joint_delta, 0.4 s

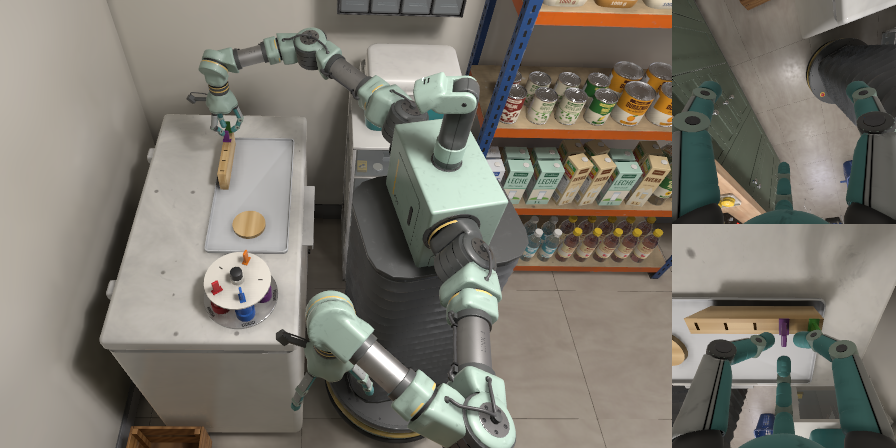R joints 103 64 -116 66 -108 95 -78, 501 -565 133, 0 0 -100, -66 -75 0, 26, tips 0 -21 146, 18 10 147, -19 11 146. L joints 121 72 -99 122 -117 129 -85, 359 361 289, 0 0 -100, 0 -100 0, 142, tips 0 82 147, 71 -41 147, -71 -41 147. Torso joints 411. Base. Camera 456 731 1275, -15 -59 -79, -98 21 3

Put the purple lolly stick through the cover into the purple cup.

R474499507498509475515488t500506500i494496500m506497500 B500500500
